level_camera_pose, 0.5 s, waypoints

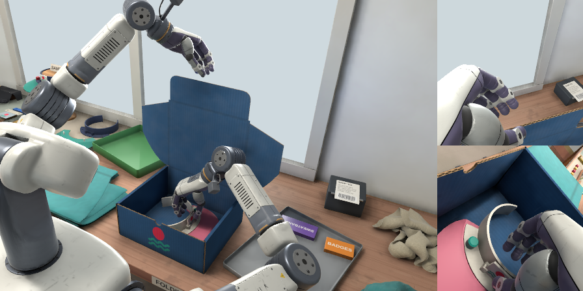R -52 672 797, 0 100 0, -98 0 19, 32, tips 15 22 125, 21 71 126, 4 66 125, -13 65 122, -28 68 110. L -20 276 924, 55 80 -26, -46 3 -89, 23, tips 15 -28 124, 21 -66 125, 4 -66 125, -12 -66 122, -27 -68 109. Camera 739, 3 48 88, 100 -6 0
R487668449500600500402500519032t500500500i500500500m500500500r500500500l500500500 L495569481555580474454503411023t500500500i500500500m500500500r500500500l500500500

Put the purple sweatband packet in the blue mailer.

R495653445503600501412502547064t500484500i500516500m500520500r500522499l501522499 L495569481555580475454503411023t500500499
